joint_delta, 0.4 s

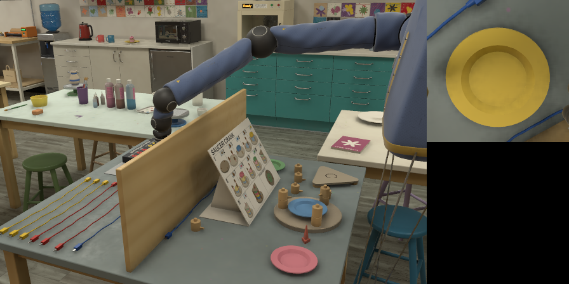R joints 89 -6 -126 48 -61 22 -79, 938 105 59, -1 0 -100, -65 -76 1, 151, tips 0 -88 177, 15 86 179, -15 85 178. Torso joints 784. Base. Camera 229 1478 786, 33 -88 -34, -94 -34 -2

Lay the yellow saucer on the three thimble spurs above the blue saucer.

R465493515456493479467489t500505500i500494500m500492500 T497 B500500500
